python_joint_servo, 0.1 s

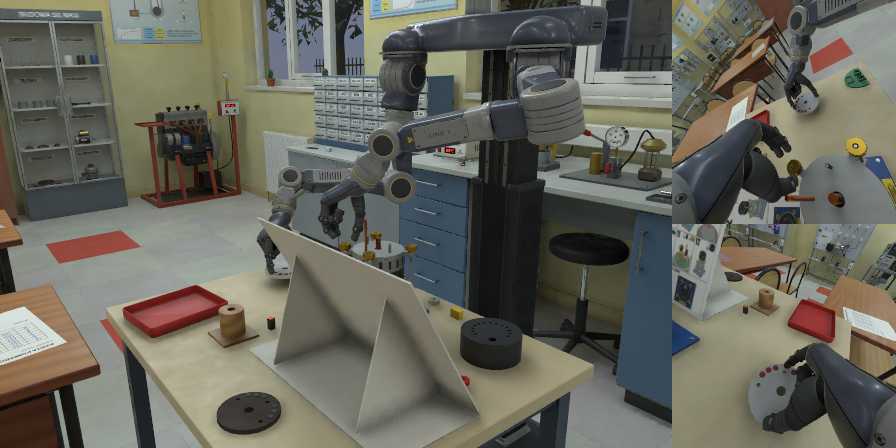R joints -7 10 35 84 34 -75 -35, 473 -225 867, -7 38 -92, 98 18 0, 54, tips 15 1 125, 16 93 126, 7 45 63, -10 43 56, -22 41 51. L joints 37 80 -104 96 85 -41 -10, 463 25 1006, 0 -1 -100, -38 93 -1, 33, tips 15 -23 124, 24 -71 125, 6 -71 125, -10 -41 66, -21 -39 60. Torso joints 700. Base. Camera 1138 953 1360, -55 -79 -28, -81 58 -3
right.servo_j([-0.119, 0.171, 0.616, 1.469, 0.594, -1.317, -0.615])
right.gripper.move(0.054)
right.move_thumb(0.015, 0.001, 0.125)
right.move_index(0.016, 0.093, 0.126)
right.move_middle(0.007, 0.045, 0.063)
right.move_ring(-0.010, 0.043, 0.056)
right.move_little(-0.022, 0.041, 0.051)
left.servo_j([0.644, 1.400, -1.809, 1.668, 1.482, -0.708, -0.179])
left.gripper.move(0.033)
left.move_thumb(0.015, -0.023, 0.124)
left.move_index(0.024, -0.071, 0.125)
left.move_middle(0.006, -0.071, 0.125)
left.move_ring(-0.010, -0.041, 0.066)
left.move_little(-0.021, -0.039, 0.060)
torso.move(0.700)
base.move(0.000, 0.000, 0.000)

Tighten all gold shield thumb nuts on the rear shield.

right.servo_j([-0.119, 0.171, 0.616, 1.471, 0.593, -1.320, -0.613])
right.gripper.move(0.039)
right.move_thumb(0.016, 0.028, 0.124)
right.move_index(0.017, 0.065, 0.125)
right.move_ring(-0.011, 0.043, 0.057)
right.move_little(-0.021, 0.041, 0.051)
left.servo_j([0.645, 1.401, -1.809, 1.669, 1.484, -0.708, -0.181])
left.move_thumb(0.014, -0.023, 0.124)
